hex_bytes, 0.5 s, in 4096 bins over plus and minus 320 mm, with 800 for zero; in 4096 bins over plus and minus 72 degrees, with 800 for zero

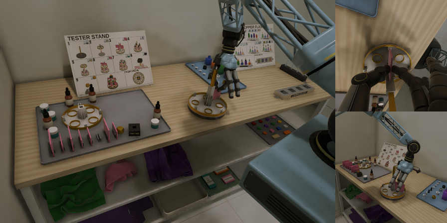R 316 573 1007, -7 97 -22, 67 -12 -74, 0, tips 0 -13 175, 30 99 175, 0 9 178, -30 99 175. Camera 684, 6 60 80, 99 -10 0

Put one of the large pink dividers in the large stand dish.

8097F783D807814800FFF800800800800800800800800800800800800
